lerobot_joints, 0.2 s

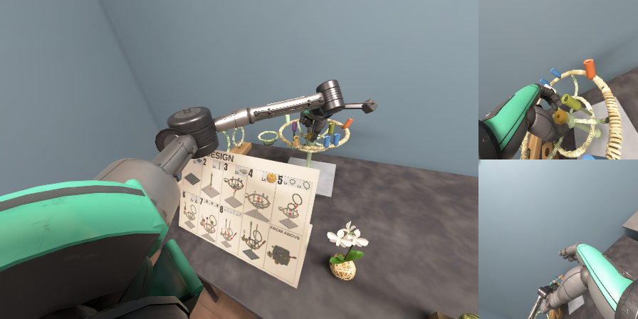R joints 35 63 19 121 -73 51 -99, 471 -223 535, 12 99 4, 99 -12 -5, 96, tips 15 -12 123, 21 106 124, 4 106 125, -13 107 122, -28 104 102. L joints 100 46 -87 81 40 -82 70, 688 333 202, 8 23 -97, -82 -54 -20, 37, tips 15 -21 125, 23 -72 125, 6 -73 126, -10 -40 62, -22 -40 56. Torso joints 181. Base. Head 48 28. Camera 152 68 522, 48 66 -57, 73 -67 -15
{"right_j1.pos": 35.2, "right_j2.pos": 62.9, "right_j3.pos": 18.6, "right_j4.pos": 120.6, "right_j5.pos": -72.8, "right_j6.pos": 51.2, "right_j7.pos": -99.3, "right_grip.pos": 100, "right_thumb_x.pos": 15.0, "right_thumb_y.pos": -12.0, "right_thumb_z.pos": 123.1, "right_index_x.pos": 21.1, "right_index_y.pos": 105.6, "right_index_z.pos": 124.2, "right_middle_x.pos": 4.0, "right_middle_y.pos": 106.3, "right_middle_z.pos": 125.3, "right_ring_x.pos": -12.5, "right_ring_y.pos": 106.7, "right_ring_z.pos": 121.6, "right_little_x.pos": -28.1, "right_little_y.pos": 104.4, "right_little_z.pos": 102.2, "left_j1.pos": 99.9, "left_j2.pos": 45.8, "left_j3.pos": -87.1, "left_j4.pos": 81.3, "left_j5.pos": 40.3, "left_j6.pos": -81.6, "left_j7.pos": 70.1, "left_grip.pos": 38, "left_thumb_x.pos": 15.1, "left_thumb_y.pos": -20.6, "left_thumb_z.pos": 124.5, "left_index_x.pos": 23.4, "left_index_y.pos": -72.4, "left_index_z.pos": 125.3, "left_middle_x.pos": 6.5, "left_middle_y.pos": -72.6, "left_middle_z.pos": 125.7, "left_ring_x.pos": -9.6, "left_ring_y.pos": -40.3, "left_ring_z.pos": 62.1, "left_little_x.pos": -21.9, "left_little_y.pos": -40.1, "left_little_z.pos": 56.2, "t1.pos": 180.8, "forward.pos": 0.0, "left.pos": 0.0, "turn_left.pos": 0.0, "pan.pos": 48.3, "tilt.pos": 27.6}

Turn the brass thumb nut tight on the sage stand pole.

{"right_j1.pos": 35.4, "right_j2.pos": 63.1, "right_j3.pos": 18.7, "right_j4.pos": 120.6, "right_j5.pos": -72.7, "right_j6.pos": 51.3, "right_j7.pos": -99.1, "right_grip.pos": 100, "right_thumb_x.pos": 14.9, "right_thumb_y.pos": -12.0, "right_thumb_z.pos": 123.1, "right_index_x.pos": 21.1, "right_index_y.pos": 105.6, "right_index_z.pos": 124.3, "right_middle_x.pos": 3.9, "right_middle_y.pos": 106.3, "right_middle_z.pos": 125.3, "right_ring_x.pos": -12.6, "right_ring_y.pos": 106.7, "right_ring_z.pos": 121.6, "right_little_x.pos": -28.1, "right_little_y.pos": 104.4, "right_little_z.pos": 102.2, "left_j1.pos": 101.3, "left_j2.pos": 32.0, "left_j3.pos": -88.6, "left_j4.pos": 63.4, "left_j5.pos": 40.4, "left_j6.pos": -97.4, "left_j7.pos": 83.4, "left_grip.pos": 38, "left_thumb_x.pos": 15.0, "left_thumb_y.pos": -21.5, "left_thumb_z.pos": 124.6, "left_index_x.pos": 23.9, "left_index_y.pos": -73.0, "left_index_z.pos": 125.3, "left_middle_x.pos": 6.5, "left_middle_y.pos": -72.7, "left_middle_z.pos": 125.6, "left_ring_x.pos": -9.6, "left_ring_y.pos": -40.3, "left_ring_z.pos": 63.1, "left_little_x.pos": -21.4, "left_little_y.pos": -39.8, "left_little_z.pos": 57.8, "t1.pos": 179.9, "forward.pos": 0.0, "left.pos": 0.0, "turn_left.pos": 0.0, "pan.pos": 48.2, "tilt.pos": 27.5}
